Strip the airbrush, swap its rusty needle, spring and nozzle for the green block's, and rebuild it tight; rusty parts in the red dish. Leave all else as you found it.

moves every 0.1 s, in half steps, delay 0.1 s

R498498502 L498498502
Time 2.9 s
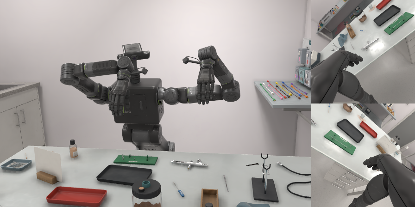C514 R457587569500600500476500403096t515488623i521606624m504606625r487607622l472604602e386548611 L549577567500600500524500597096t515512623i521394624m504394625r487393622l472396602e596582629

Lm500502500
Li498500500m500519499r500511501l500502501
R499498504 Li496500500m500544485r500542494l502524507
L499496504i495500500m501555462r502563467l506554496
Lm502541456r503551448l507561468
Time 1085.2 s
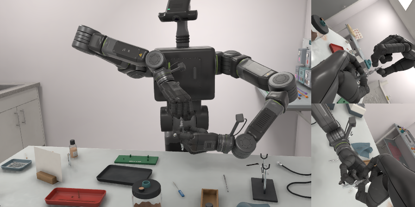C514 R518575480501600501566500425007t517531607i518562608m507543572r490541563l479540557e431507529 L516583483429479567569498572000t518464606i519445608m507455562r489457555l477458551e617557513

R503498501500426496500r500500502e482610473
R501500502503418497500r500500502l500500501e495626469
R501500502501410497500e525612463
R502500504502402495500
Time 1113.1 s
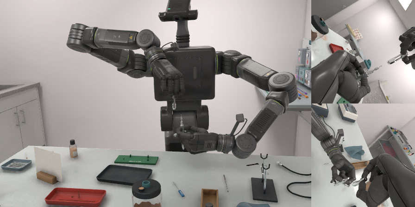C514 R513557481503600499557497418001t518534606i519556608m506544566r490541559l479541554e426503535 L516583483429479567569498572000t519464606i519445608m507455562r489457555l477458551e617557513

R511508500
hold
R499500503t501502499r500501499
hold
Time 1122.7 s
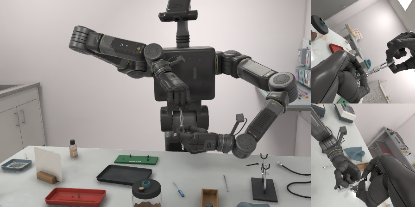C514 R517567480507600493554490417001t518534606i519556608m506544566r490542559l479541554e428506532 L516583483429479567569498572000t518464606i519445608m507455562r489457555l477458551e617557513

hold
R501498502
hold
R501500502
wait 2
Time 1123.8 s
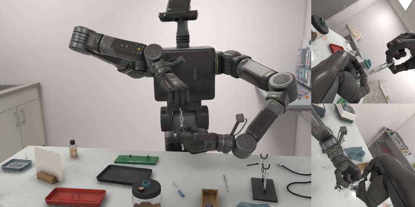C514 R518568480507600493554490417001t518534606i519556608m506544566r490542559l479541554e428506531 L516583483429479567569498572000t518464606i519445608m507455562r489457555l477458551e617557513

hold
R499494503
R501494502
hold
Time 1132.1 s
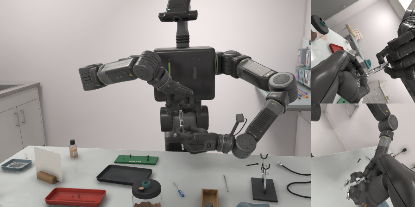C514 R519571481510599504586489550007t518531607i518563608m506543574r490540566l479539560e438539517 L516583483429479567569498572000t518464606i519445608m507455562r489457555l477458551e617557513

R502496505494392501500
R501498506495408502500e601468475
R500498504495426502500e580458489 Le500502500
R500496504495432502500e571434497
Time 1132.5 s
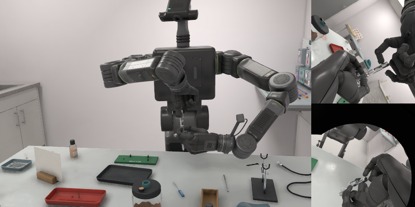C514 R519571481507599508533490594007t518531607i518563608m506543574r490540566l479539560e459536510 L516583483429479567569498572000t518464606i519445608m507455562r489457555l477458551e617557513

R500496504496436500500e569412507
R497496503496442500500e569408513
R496496502498458501500e556442512
R496498502498480501500
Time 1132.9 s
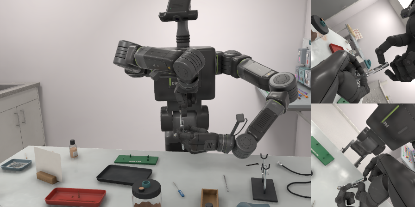C514 R519571482504600507490493599007t518531607i518563608m506543574r490540566l479539560e473520511 L516583483429479567569498572000t518464606i519445608m507455562r489457555l477458551e617557513

hold
hold
hold
hold
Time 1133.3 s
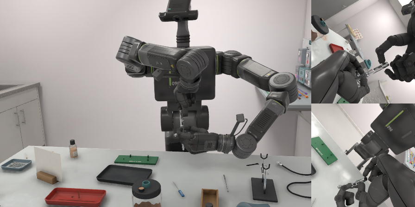C514 R519571482503600507486493599007t518531607i518563608m506543574r490540566l479539560e476517512 L516583483429479567569498572000t518464606i519445608m507455562r489457555l477458551e617557513

hold
R498498505
hold
hold
R498496501501502502500t500501500i500499500e513496501
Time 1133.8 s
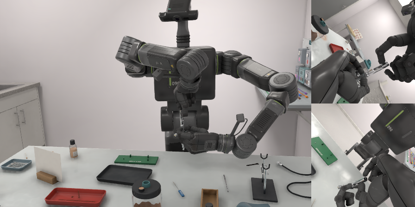C514 R519571482503600507486493599007t518531607i518563608m506543574r490540566l479539560e475517512 L516583483429479567569498572000t518464606i519445608m507455562r489457555l477458551e617557513

R498496501503504503500t500505500i501495500e523490503
R501496502503506503500e517494503
R501496502501510502500i501495500
R499498503500520500500t500501500i501495500e482514495
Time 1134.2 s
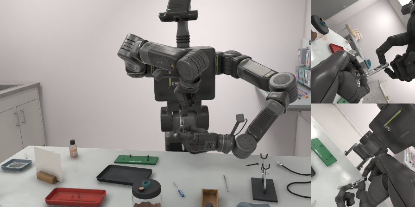C514 R519571482502600509489491599002t518534607i518559608m506543574r490540566l479539560e478516512 L516583483429479567569498572000t518464606i519445608m507455562r489457555l477458551e617557513

R496498502500534500500t500498499i500498499
R496500502501552502500t500502497i500496497m500500498r500500499l500500498e447528493
R498498501501566502500t501507495i501494495m500500497r500500497l501500497e428534495
R496498502503572501500t501509496i501493496m500500497e419536499
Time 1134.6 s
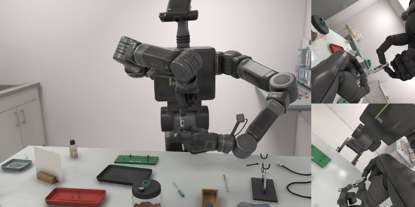C514 R519571481503600508512491599002t517533606i519557608m507543574r490540566l478539559e471519511 L516583483429479567569498572000t518464606i519445608m507455562r489457555l477458551e617557513

R496496500503574501500t501509497i501492497m500500497r500500497l501501497
R498498501501572502500t501509496m500500497r500500497e420524511
R498496501500572500500i502491496m500500497l501501498e419528514
R498498501500574500500m500500497r500500497l500500498
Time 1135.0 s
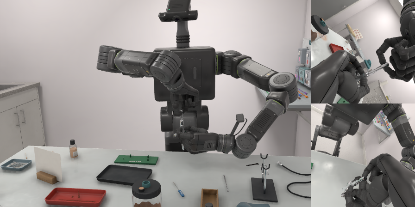C514 R519571481505600507560491580000t517535606i519556608m507544570r490540562l479540555e454524512 L516583483429479567569498572000t518464606i519445608m507455562r489457555l477458551e617557513

R498498501503574501500
R498498501503572501500m500500497r500501497l500500498
R498498501501572502500e437478536
R498498501501574502500t502509495m500500497r500501498l500501498
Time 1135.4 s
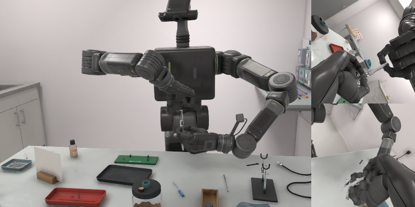C514 R519571480508600505592491539000t517535606i520556608m507544567r490541559l479540553e439525518 L516583483429479567569498572000t518464606i519445608m507455562r489457555l477458551e617557513

R498498501501572502500e455460537
R499498503503572501500m500501498r499501499
R499498503501572502500e479434538
R499498503501574502500
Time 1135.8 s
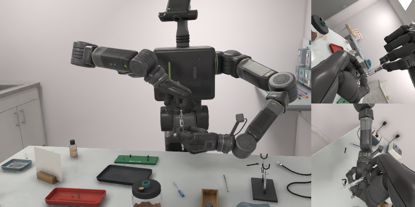C514 R518571480508600502599492488000t518535606i520556608m507544563r490542557l478541551e429517526 L516583483429479567569498572000t518464606i519445608m507455562r489457555l477458551e617557513

R499498503501572502500r500501499l500501499e523396538
R502498504503568501500
R502498504501564502500
R502498504501560502500e612374545
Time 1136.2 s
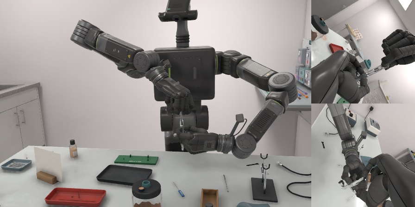C514 R518571480507600499581494441000t518535606i520556608m507545563r490543556l478542551e433497533 L516583483429479567569498572000t518464606i519445608m507455562r489457555l477458551e617557513

R499498503501554502500
R499498503503550501500e595432532
R499498503503554501500e543478509
R496500502501564502500e510506487
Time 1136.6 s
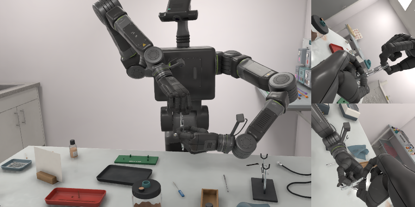C514 R518571480505600498553495415000t518535606i520556608m507545563r490543556l478542550e454476542 L516583483429478567569498572000t518464606i519445608m507455562r489457555l477458551e617557513

R496498502500570500500e504520474
R497498503500574500500e509526465
R500498504501574502500e520530461
R502498505502572504500e526534456
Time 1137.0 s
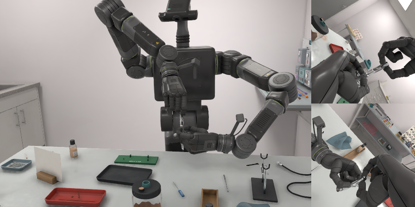C514 R517571480503600496507496400000t518535606i520556608m507545563r490543556l478542550e456479538 L516583483429479567569498572000t518464606i519445608m507455562r489457555l477458551e617557513

R502498504503566501500e526538456
R500498504503556501500e519540459
R499498503501538502500e512534468
hold
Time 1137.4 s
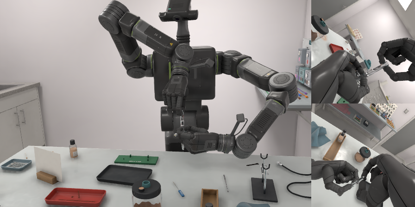C514 R517571481500600497461497408000t518535606i520556608m507545563r490543556l478542550e460486529 L516583483429478567569498572000t518464606i519445608m507455562r489457555l477458551e617557513

R499498503500504500500
hold
hold
R499498503
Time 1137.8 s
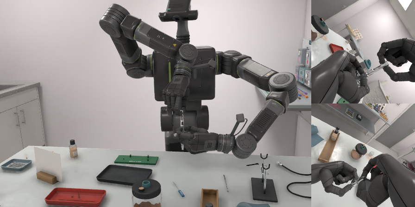C514 R517571481500600497454497411000t518535606i520556608m507545563r490543556l478542550e461489527 L516583483429479567569498572000t518464606i519445608m507455562r489457555l477458551e617557513

hold
R498498501
hold
R498498501
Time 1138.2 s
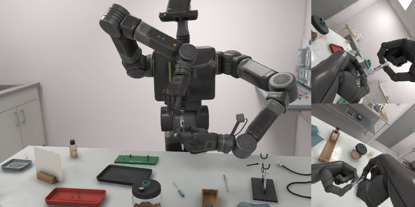C514 R517571481499600497454497411000t518535606i520556608m507545563r490543556l478542550e461489527 L516583483429478567569498572000t518464606i519445608m507455562r489457555l477458551e617557513

hold
hold
R499498503500498500500t501505498i500495497
R499498503498494501500t500501500i500499500e486514493
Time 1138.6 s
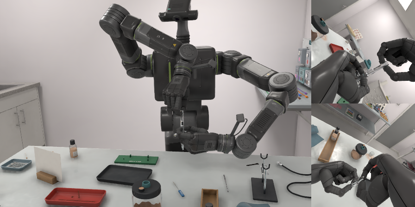C514 R517571481500600497454497411000t518535606i520556608m507545563r490543556l478542550e461489527 L516583483429478567569498572000t518464606i519445608m507455562r489457555l477458551e617557513

R499498503498482501500t500499500i500501500e467522490
R498498501499466498500t500498500i500502500
R497498499499442498500t500498500i500502500
R498500501499422498500t500497500i500503500
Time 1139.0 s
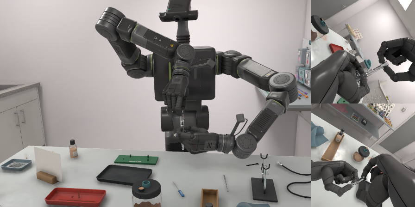C514 R517571480500600496466496406003t518533606i520557609m507545563r490543556l478542550e455492526 L516583483429478567569498572000t518464606i519445608m507455562r489457555l477458551e617557513

R498498501497408497500t500495501i500504500e406532520
R500498500497400497500t500497500
R500498500497408497500t500499500i499503500m500499504r500498502l500499501
R503498501498420496500t500502499m500500506r500498506l501498505
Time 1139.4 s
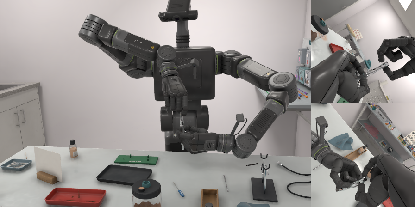C514 R517571480503600496527495404009t518529607i519561608m507545563r490543556l478542550e438498530 L516583483429479567569498572000t518464606i519445608m507455562r489457555l477458551e617557513

R503496501499430498500m500500507r500500505l500498504
R504496500499430498500i499500499m500500506r500499503l501499506
R503498501497430497500m500499505r500500502e469584483
R503498501497430497500r500500502l501500504e472610475
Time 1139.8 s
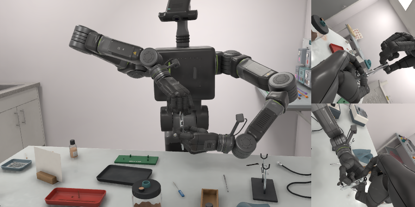C514 R518571480506600498572494431008t518530606i518563608m507544570r490541561l478540555e428506531 L516583483429479567569498572000t518464606i519445608m507455562r489457555l477458551e617557513

R501500502497422499500m500500502r500500502l500500502e492626466
R501500502497412499500r500500502e519624459
R502500504497404499500r500500502
R504498505497398499500r500500502
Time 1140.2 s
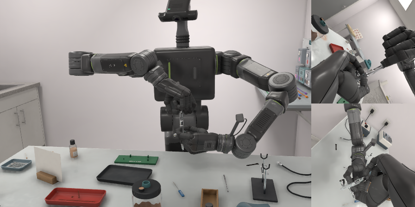C514 R518571480508600501598493480007t518531606i518563608m507543574r490541564l478539559e426530525 L516583483429479567569498572000t518464606i519445608m507455562r489457555l477458551e617557513

R507496506497392497500
R507498506497392497500r500499501
R504498505497392499500e609492459
R502498505497392499500
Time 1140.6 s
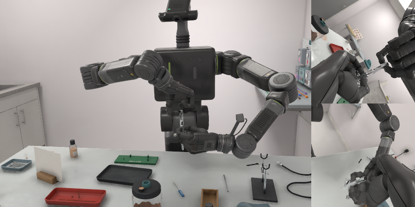C514 R519571480508600505585490551008t518531606i518563608m507544574r490541566l478539559e442539515 L516583483429479567569498572000t518464606i519445608m507455562r489457555l477458551e617557513

R501496506496404500500e606478473
R501498506496420502500e588470485 Le497498499
R500498504496434502500e572446494
R500498504498440501500e571424502
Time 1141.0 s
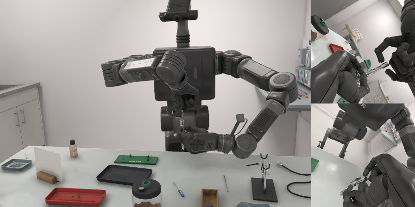C514 R519571481505600508534491594008t518531606i518563608m507544574r490540566l478539559e462534510 L516583483429479567569498572000t518464606i519445608m507455562r489457555l477458551e617557513

R497496503498442501500e574408513
R497496503497444499500e574414520
R496498502497464499500e550450515
hold
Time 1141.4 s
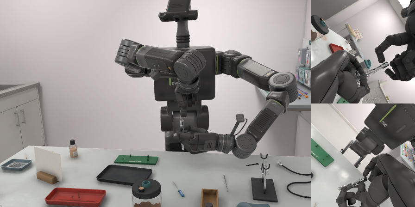C514 R519571481502600509492491599008t518531606i518563608m507544574r490540566l478539559e476518511 L516583483429479567569498572000t518464606i519445608m507455562r489457555l477458551e617557513

R495500502
R495498502500498500500
R497498503
hold
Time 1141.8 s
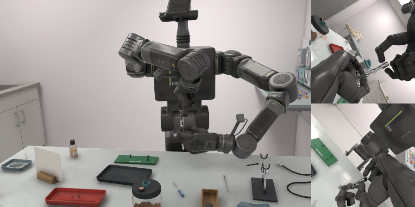C514 R518571481502600508486492599008t518531606i518563608m507544574r490540566l478539559e479515512 L516583483429479567569498572000t518464606i519445608m507455562r489457555l477458551e617557513

hold
hold
hold
hold
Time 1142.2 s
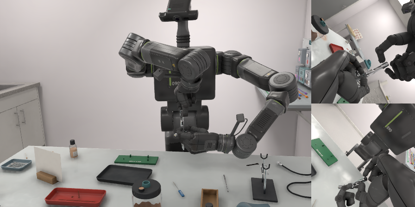C514 R519571481501600508486492599008t518531606i518563608m507544574r490540566l478539559e479515512 L516583483429479567569498572000t518464606i519445608m507455562r489457555l477458551e617557513

R500498504498504501500t500505500i501495500
R500498504499506503500
R498498505501506502500e493510499
R497498503500510500500t500502500i500495500e489514494
R498498501500522500500t500498500i500499500e477516497
